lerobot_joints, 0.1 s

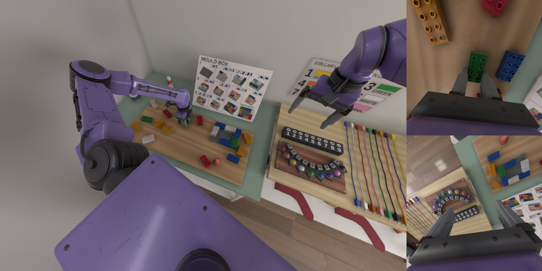R joints 135 10 49 77 114 93 -163, 538 -56 354, 0 0 -100, 0 100 0, 94. L joints 116 73 29 103 -73 -63 -34, 429 428 35, 0 0 -100, 97 22 0, 31. Torso joints 762. Base. Head 38 59. Camera 104 42 704, 40 31 -86, 61 -79 0
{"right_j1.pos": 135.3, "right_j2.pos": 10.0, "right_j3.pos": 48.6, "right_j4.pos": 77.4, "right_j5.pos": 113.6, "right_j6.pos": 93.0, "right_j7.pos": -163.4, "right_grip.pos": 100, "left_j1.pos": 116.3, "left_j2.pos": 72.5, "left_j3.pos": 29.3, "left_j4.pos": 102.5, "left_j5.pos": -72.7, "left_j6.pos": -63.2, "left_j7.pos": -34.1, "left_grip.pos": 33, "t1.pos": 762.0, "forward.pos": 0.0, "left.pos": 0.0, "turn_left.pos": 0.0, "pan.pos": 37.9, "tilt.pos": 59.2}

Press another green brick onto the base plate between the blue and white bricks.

{"right_j1.pos": 135.3, "right_j2.pos": 10.1, "right_j3.pos": 48.6, "right_j4.pos": 77.5, "right_j5.pos": 113.6, "right_j6.pos": 92.9, "right_j7.pos": -163.4, "right_grip.pos": 100, "left_j1.pos": 120.8, "left_j2.pos": 72.5, "left_j3.pos": 29.1, "left_j4.pos": 106.9, "left_j5.pos": -71.7, "left_j6.pos": -67.7, "left_j7.pos": -28.3, "left_grip.pos": 22, "t1.pos": 762.0, "forward.pos": 0.0, "left.pos": 0.0, "turn_left.pos": 0.0, "pan.pos": 37.9, "tilt.pos": 59.2}
